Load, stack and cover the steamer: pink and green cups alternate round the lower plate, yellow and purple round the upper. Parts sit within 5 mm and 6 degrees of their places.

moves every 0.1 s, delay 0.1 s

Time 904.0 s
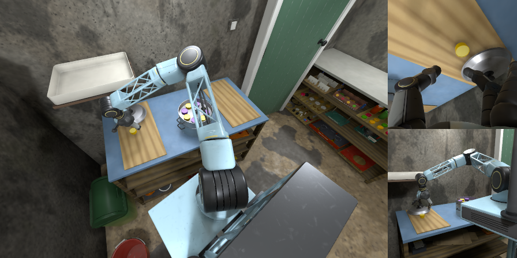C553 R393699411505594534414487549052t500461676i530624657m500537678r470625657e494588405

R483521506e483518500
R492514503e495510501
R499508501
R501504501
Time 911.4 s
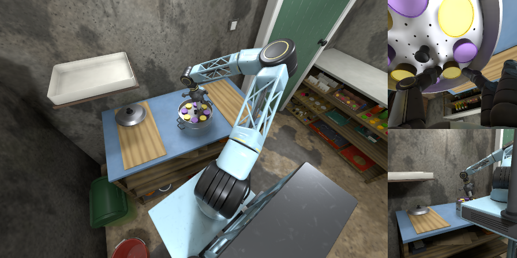C553 R512691450533594511509486599046t500464676i530618663m500533678r470614666e575572386

R499473499500500501500t500499500r500505496e505488490
R499466498500499503500t500499500i500501499r500503497e509484485
R498469496500498509500i500501499r500503497
R497478494500496515500r500503498
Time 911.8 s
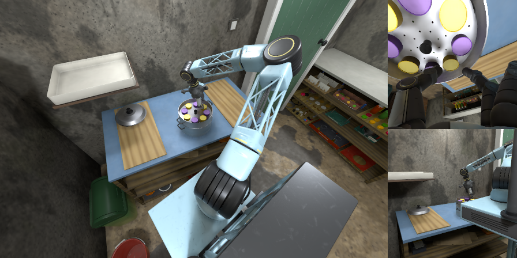C553 R512681450531594511508485599046t500464676i530623659m500534678r470621660e577567382

R497487494500496519500i500503497
R496492494500495520500e544516476
R496495494500495520500e544524477
R497495494499495520500i500504496e543529478
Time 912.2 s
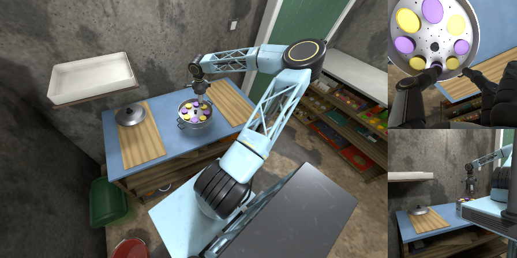C553 R510674447508599513506487599047t500464676i530622659m500534678r470624657e591568372

R496495493499495520500e540533479
R495495494499495520500e538537480
R496496494498495520500e535542482
R496496494498495520500e533545482
